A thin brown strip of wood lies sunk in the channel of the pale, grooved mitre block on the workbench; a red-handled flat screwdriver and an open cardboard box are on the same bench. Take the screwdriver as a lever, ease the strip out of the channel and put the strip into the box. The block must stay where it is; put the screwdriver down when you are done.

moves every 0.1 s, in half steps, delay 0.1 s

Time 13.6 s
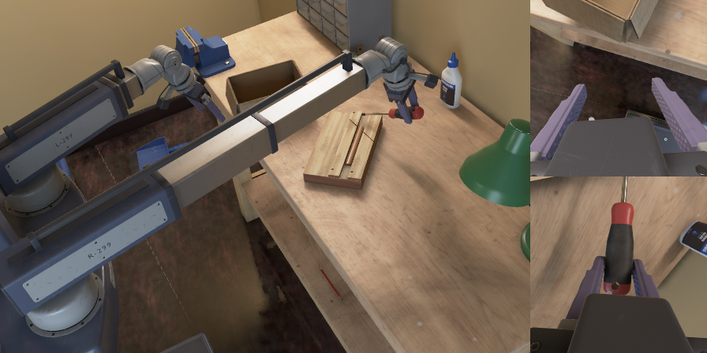C543 R560753556525594524554465577033e524694526 L426752582525593526572500431080e394694547

R489494512486500486500
R488492513481502482500
R483488509480500481500
R480488503484500482500
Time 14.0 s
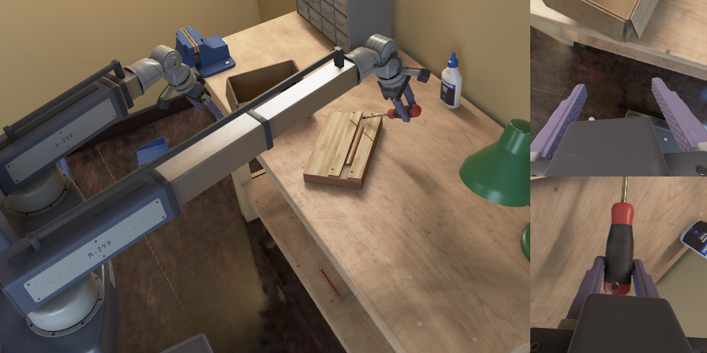C543 R559752558533593517552468579033e519694531 L426752582525593526572500431080e394694547

R483490486488500489500
R484494471
R485496455
R482498447
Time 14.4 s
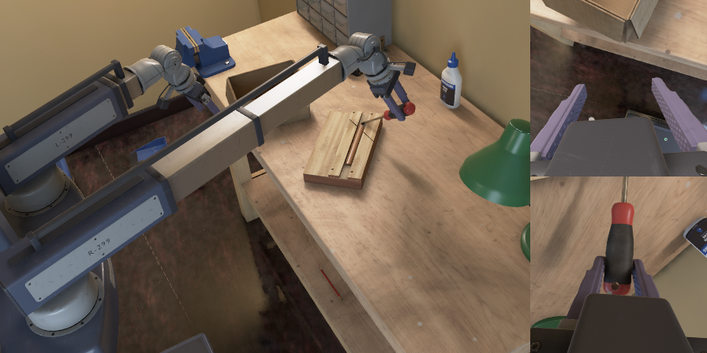C543 R556751556541591509549470582033e511694534 L426752582525593526572500431080e394694547

R479498441
R476496438
R475496437
R475496437
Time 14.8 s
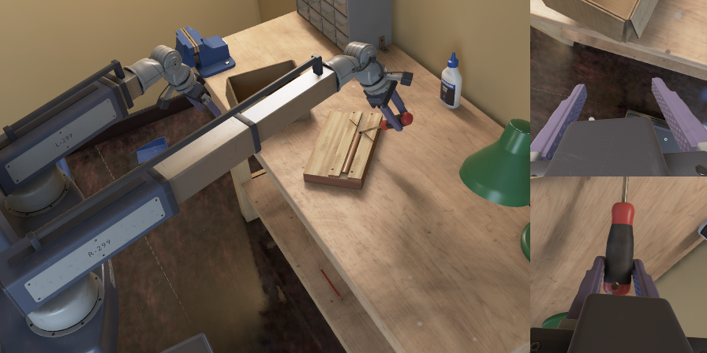C543 R552751546541591509549470582033e508694524 L426752582525593526572500431080e394694547

R479498441
R483498448503500503500
R496504458512500511500
R508508460519500518500
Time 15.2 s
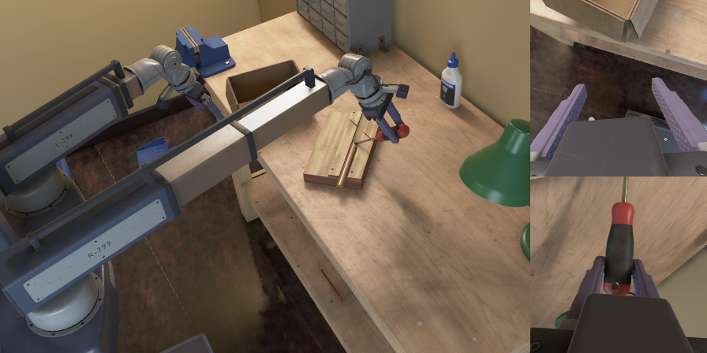C543 R548751534540591510549470582033e504694511 L426752582525593526572500431080e394694547

R515508456522498524500
R512504447519494521500
R506500431514490514500
R502498416507488507500
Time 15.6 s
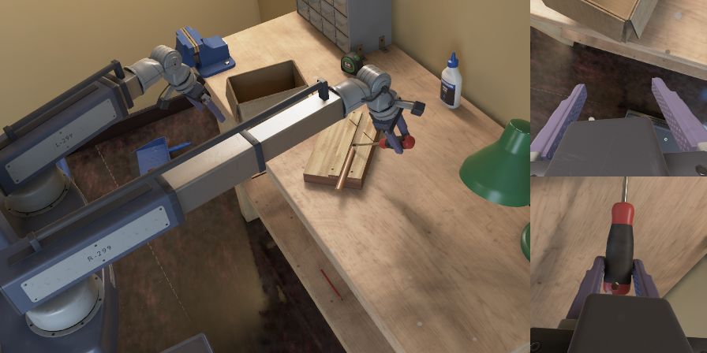C543 R551753526527594522552466579033e513694496 L426752582525593526572500431080e394694547

R499496408501486501500
R498498410499486499500
R497498417497486497500
R497498428497488497500
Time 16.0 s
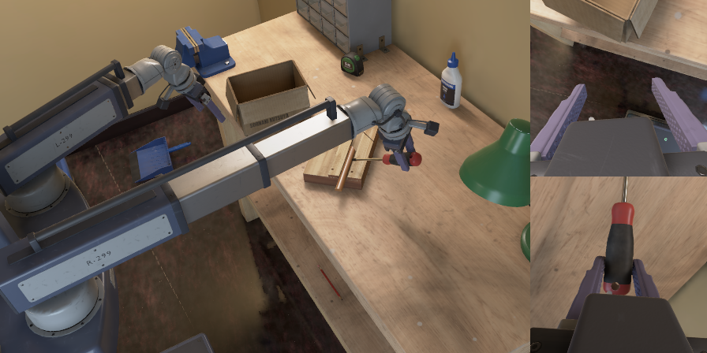C543 R551753509524594526545466583033e513694480 L426752582525593526572500431080e394694547

R497498442497490497500
R498498456497494497500
R498498476
hold
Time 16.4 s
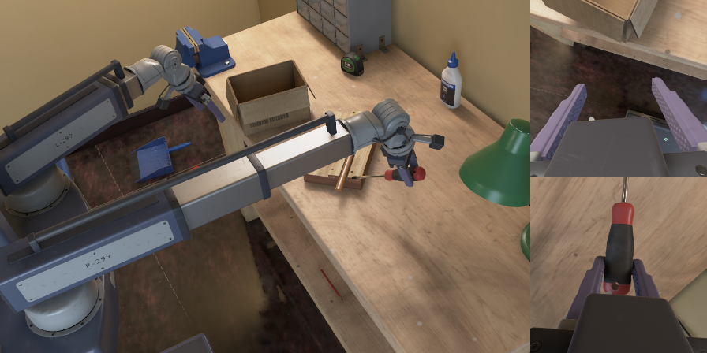C543 R550753499524594525539466586033e512694473 L426752582525593526572500431080e394694547

hold
hold
R499502499 L499502499
R499514499e500518497 L499516499e500518500
R499534499e501534499 L499534499e501534501
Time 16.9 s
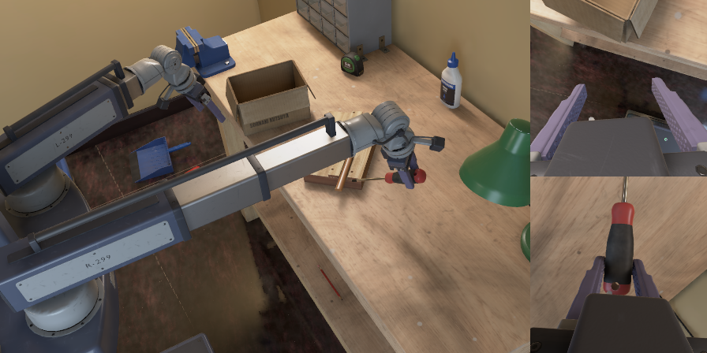C543 R550753499525594525539467586033e512694473 L426753582525593526572500431080e394694547

R500550500e503548500 L500552500e503548503
R500558500e504552501 L500558500e504552504
R500556500e504552501 L500556500e503552503
R499548499e498550496 L499548499e497550497
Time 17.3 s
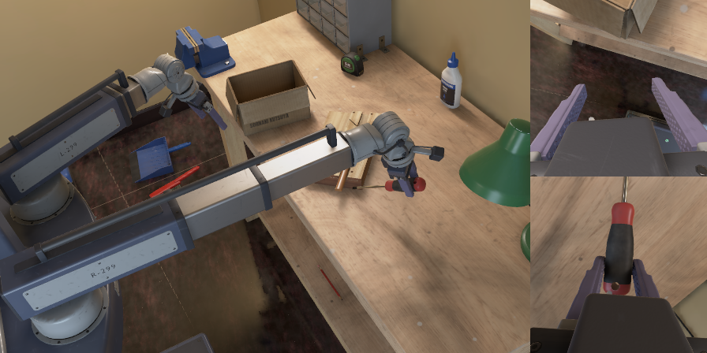C543 R550761498524594525539467586033e512702473 L426760582524594526572500431080e394702548

R499530499e498534496 L499532499e497534497
L499512499
hold
hold
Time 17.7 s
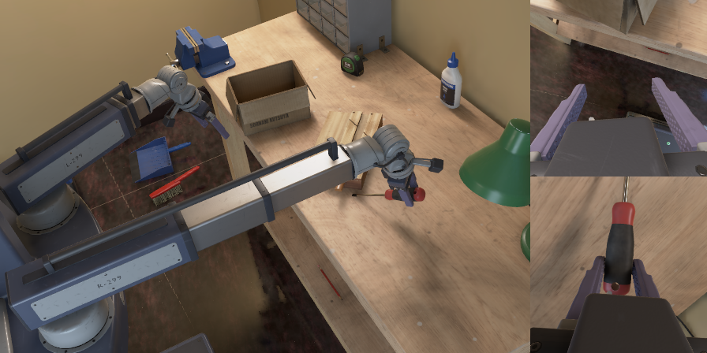C543 R550767498524594525539466586033e512709472 L426767582525593526572500431080e394709547

hold
R497498500501500501500
R493498504504500504500
R486498509507498510500
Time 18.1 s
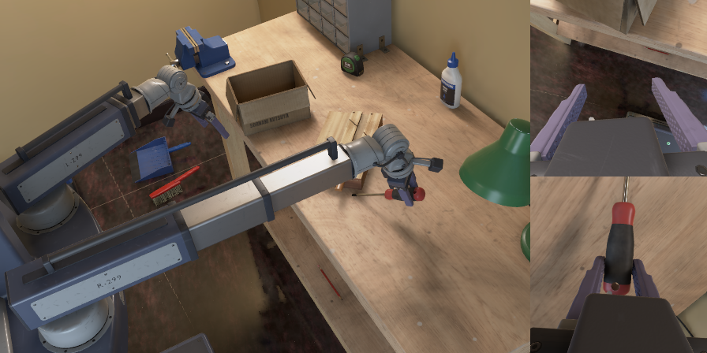C543 R550767499524594526539466585033e512709472 L426767582525593526572500431080e394709547

R473498516509498511500
R464498521509500511500
R455498524
R457498522503500506500
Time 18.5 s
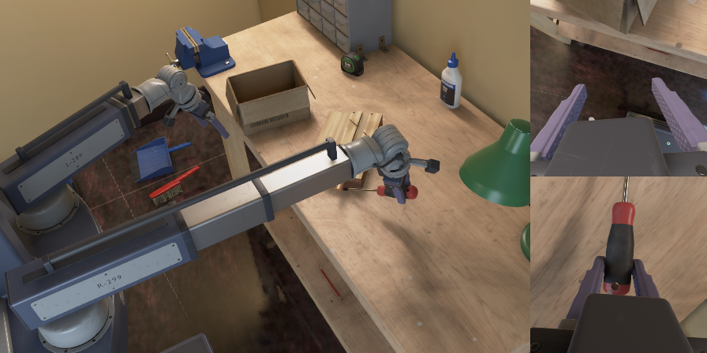C543 R544767502518594531542465584033e510709473 L426767582525593526572500431080e394709547

R469498515506500508500
R486496506510500513500
R500494497512500517500
R504492496513500518500
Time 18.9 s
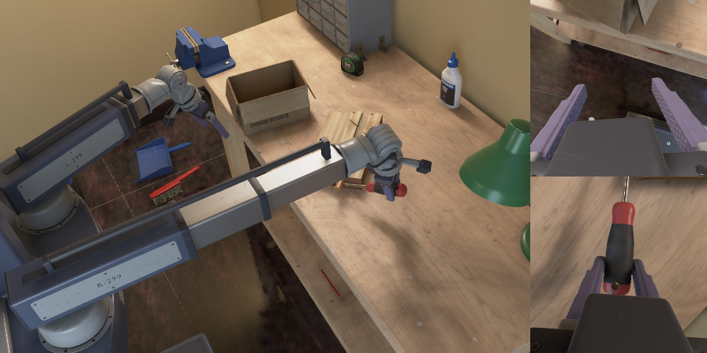C543 R540767504511593535544464582033e510709472 L426767582525593526572500431080e394709547

R506490497513500518500
R503488500513500518500
R499488504513498518500
R495488509512500517500
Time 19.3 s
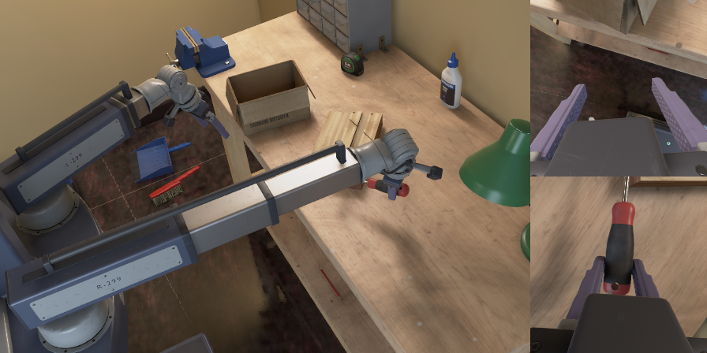C543 R541766504502591542548463580033e516709469 L426767582525593526572500431080e394709547

R483488512509500514500
R473490516507500510500
R464494518
R461496518501500501500
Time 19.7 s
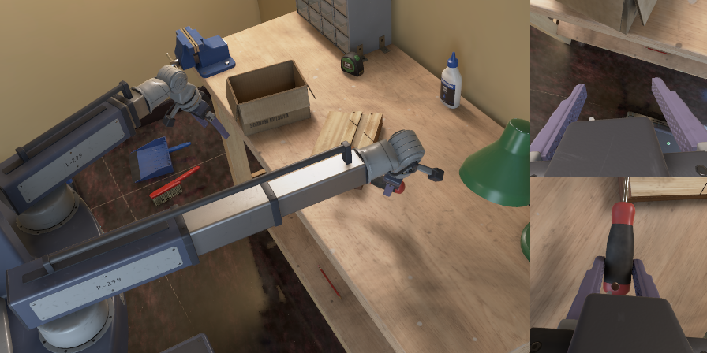C543 R537764507494588547550462578033e517709468 L426767582525593526572500431080e394709547

R462500514497500497500
R465504508496500493500
R472506503493500487500
R477508500490500485500
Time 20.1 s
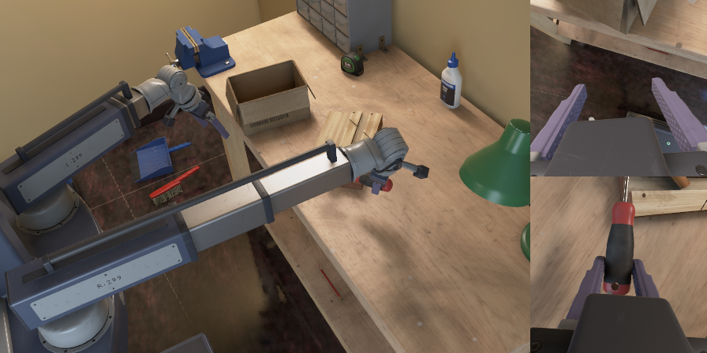C543 R531765509497589545549463579033e511709470 L426767582525593526572500431080e394709547

R483508498490500485500
R486506497490500485500
R489504497490500485500
R493504499488500483500
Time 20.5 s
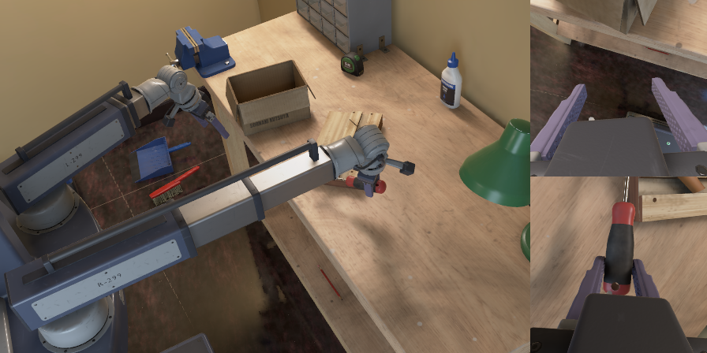C543 R528766508506592538546463581033e503709473 L426767582525593526572500431080e394709547

R503502491490500487500
R517500483494500492500
R533498468
R542500462
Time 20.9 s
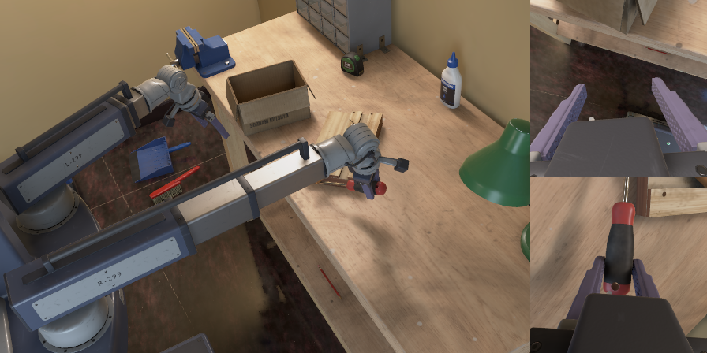C543 R529767507513593533543464583033e498709475 L426767582525593526572500431080e394709547

R540504464496496507500
R535508472490490516500
R528510480485484524500
R522510485484482529500
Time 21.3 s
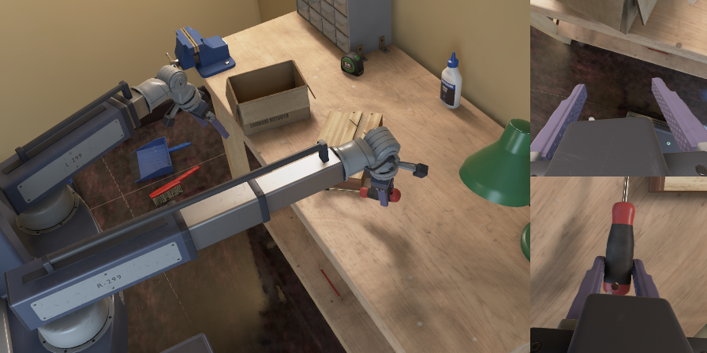C543 R537768501507595530541470586033e508709471 L426767582525593526572500431080e394709547

R518506487482480533500
R518500487482480533500
R517494485484480531500
R517490485485482530500
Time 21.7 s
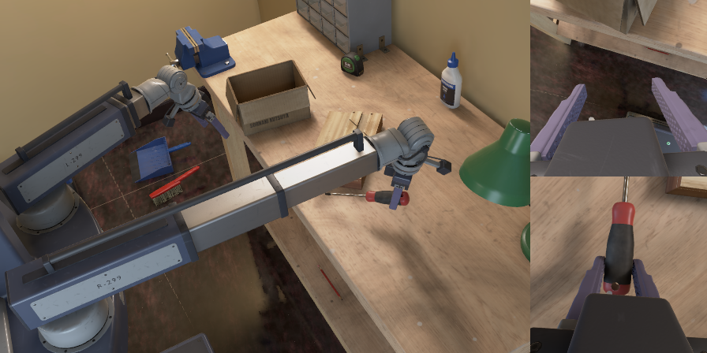C543 R541769498481597517533490594033e529709477 L426767582525593526572500431080e394709547

R514488488489486526500
R511488491492490520500
hold
R500494497
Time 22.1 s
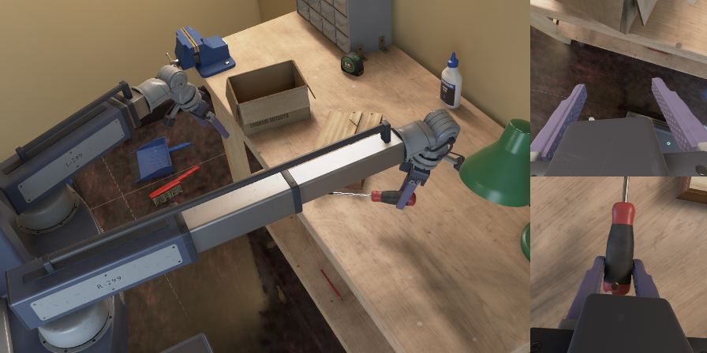C543 R543768496468594509527500596033e540709481 L426767582525593526572500431080e394709547

hold
hold
hold
R500502500 L500502500
R500514500e503518500 L500514500e500518500
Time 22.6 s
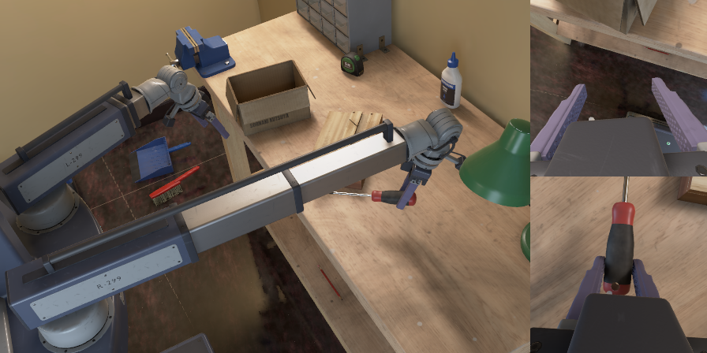C543 R543768496467594509527500596033e540709481 L426767582525593526572500431080e394709547

R500532500e501534501 L499534499e501534501
R499548499e499546501 L499550499e501546501
R499558499e496552502 L499560499e504552504
R499560499e496552502 L500560500e504552504
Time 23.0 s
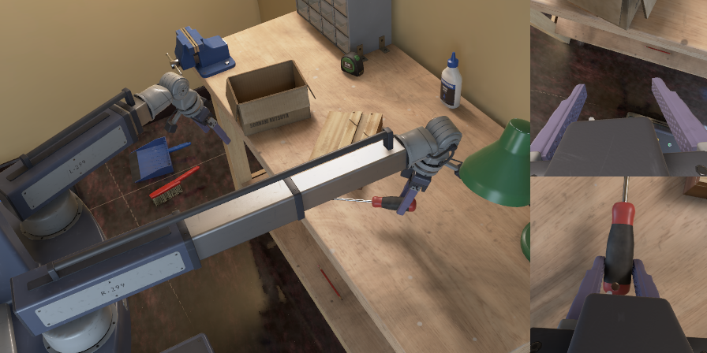C543 R543776496468594509527500596033e540716481 L426775582524594526572500431080e394716548

R500554500e500552500 L500556500e501552501
R500542500e507548498 L499544499e497548497
L499524499
R499506499500500503500
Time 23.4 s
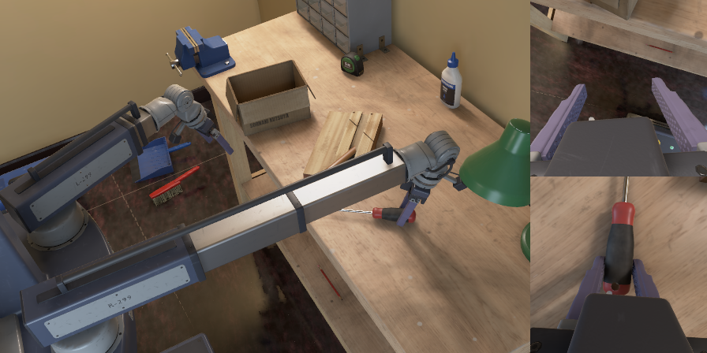C543 R543784496468594509527500596033e540724481 L426783582525593526572500431080e394724548

hold
hold
R499496499500500500519
hold
hold
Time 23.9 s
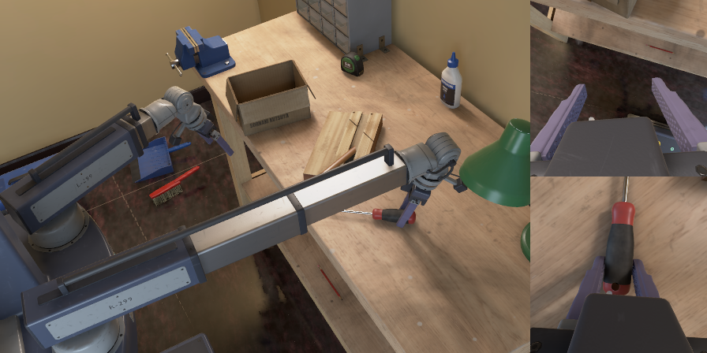C543 R543784496467594509527500596033e541725481 L426784582525593526572500431080e394725547

hold
R500498500
hold
hold
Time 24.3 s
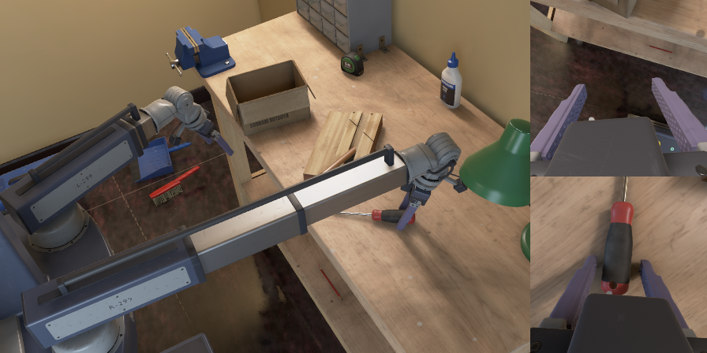C543 R543784496467594509527500596052e541725481 L426784582525593526572500431080e394725547

hold
R497494500 L500494500
R499480499e499484499 L500482500e500484500
R499462499e500466500 L499464499e500466500
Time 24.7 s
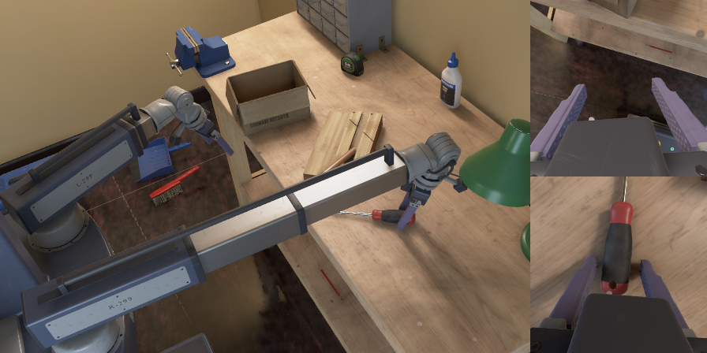C543 R543783496467594509527500596052e540724481 L426783582525593526572500431080e394724547

R500446500e504454498 L499446499e497454497
R500434500e507448498 L499434499e494448494
R500432500e507448498 L500432500e494448494
R499434499e504448498 L499434499e496448496
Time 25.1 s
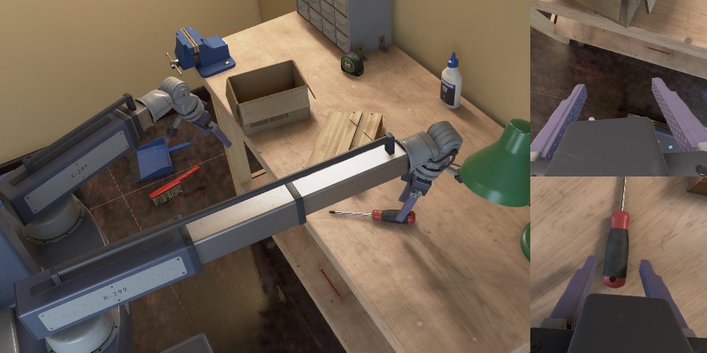C543 R543773496466593509527500596052e541715481 L426773582526593527572500431080e393715547

R499438499e499448499 L499438499e500448500
R499450499e492448500 L499450499e506448506
R500468500e493466502 L500468500e506466506
hold
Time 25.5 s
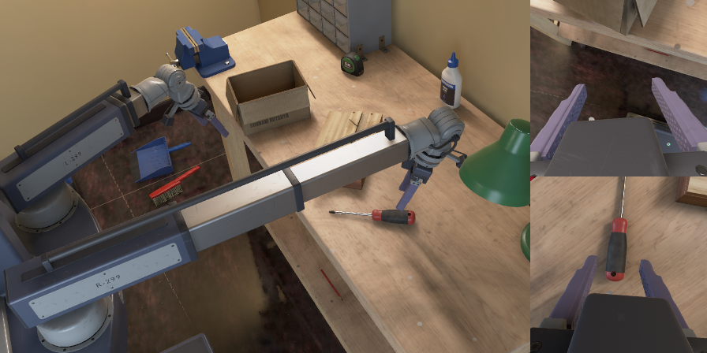C543 R543765496467594509527500596052e541707481 L426765582525593526572500431080e393707547

hold
R487504485500506494500 L524500487500500500464
R474506469500512489500 L549498472
R458508451497520483500 L578498453500502500500
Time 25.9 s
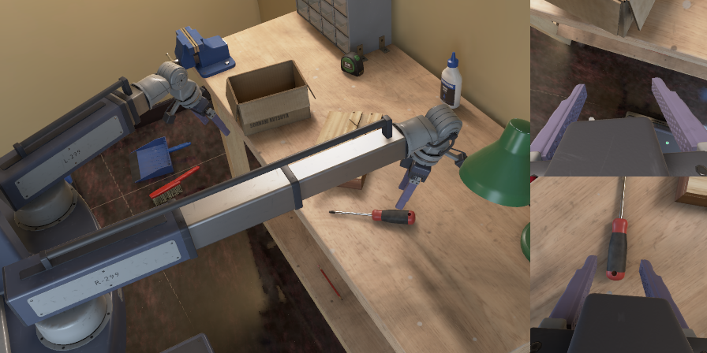C543 R542765495469595510528500596052e540706480 L429764581525593526572500431080e394706547

R451508442497524480500 L593498440
R445508436497528477500 L603498430500504500500
R443508435497528475500 L603498430500504500500
R443504438498528473500 L605498437
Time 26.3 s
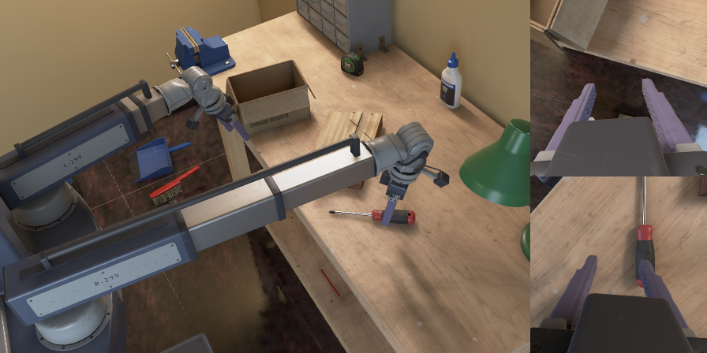C543 R533767484483598512543496590052e523706469 L446764570525593526571501430052e408706540

R443502438499528475500 L609498447499502499500
R442500436501528476500 L615498455499502499500
R442498436501526476500 L617498459
R441494438501526476500 L618496461501504499500
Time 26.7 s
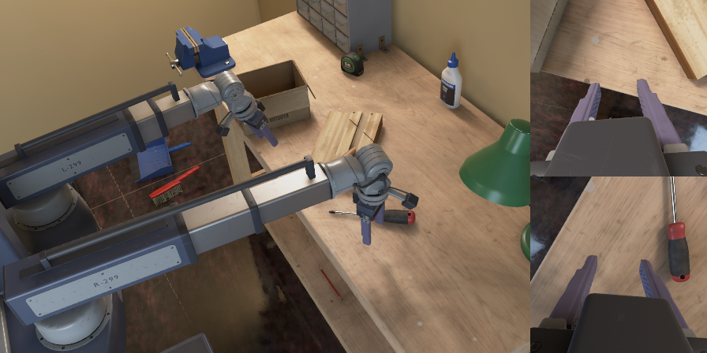C543 R521768471504599513559487580052e495706454 L470764559525593525570500429044e432706533

R439492436501526476500 L618496458
R436488436502528474500 L615496452
R435488438504526473500 L612498447500502497500
R436486442505524474500 L605496445
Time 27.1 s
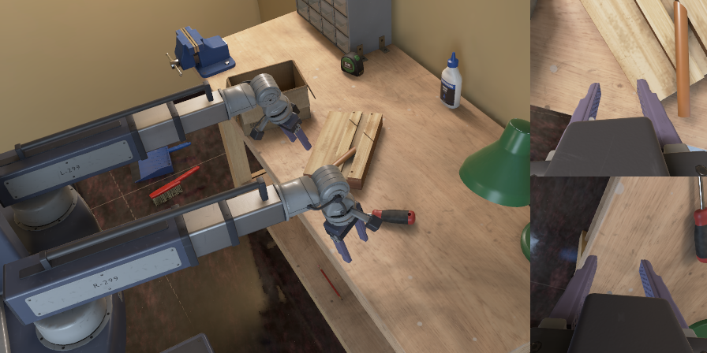C543 R510766459522597513569475568052e472706443 L492764551526593526569501428044e452706527

R442484448504522479500 L594496448500502497500
R452484457504518482500 L575496456
R461486468503514486500 L557496463
R477490481 L531498480
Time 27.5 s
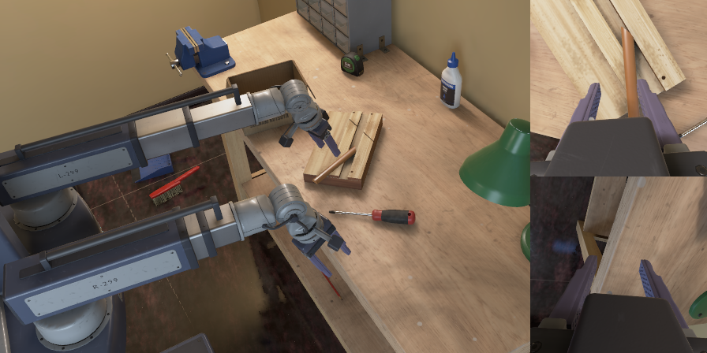C543 R501764450536593512573464559052e454706436 L507764542527593526569500427044e466706520

R490496493
L500498500
R500500503500500500500 L499498501501500499500
hold
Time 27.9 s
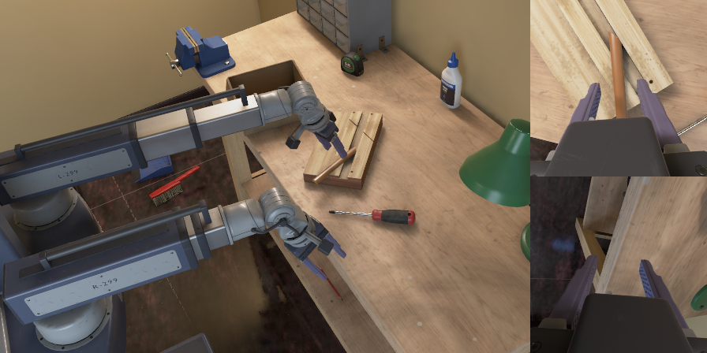C543 R499763449537592511573464558052e452705435 L509764541527593526568500427044e468705519

hold
R499498499
L500500500
R499508499e499510499 L500508500e499510501
R500524500e499526501 L499526499e499526501
R500542500e500542500 L497542500e499542501
